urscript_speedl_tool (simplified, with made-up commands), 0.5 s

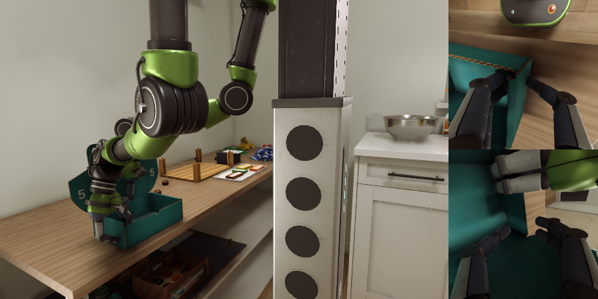R -353 303 794, -38 76 -52, -44 -65 -62, 40, tips 0 -30 146, 12 28 146, -12 28 147. L -307 375 724, 16 96 24, -50 29 -81, 9, tips 0 11 142, 12 -15 146, -12 -15 146. Base. Camera 407, -1 18 98, 100 3 0

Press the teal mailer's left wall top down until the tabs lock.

right: speedl(in_tool([0.011, 0.075, 0.020, -0.18, -0.08, 0.07]), a=5)
right: rq_move(173)
right: set_thumb([0.000, 0.000, 0.000])
right: set_index([0.000, 0.000, 0.000])
right: set_middle([0.000, 0.000, 0.000])
left: speedl(in_tool([0.000, 0.000, 0.000, 0.00, 0.00, 0.00]), a=5)
left: rq_move(254)
left: set_thumb([0.000, 0.000, 0.000])
left: set_index([0.000, 0.000, 0.000])
left: set_middle([0.000, 0.000, 0.000])
set_base([0.000, 0.000, 0.000])
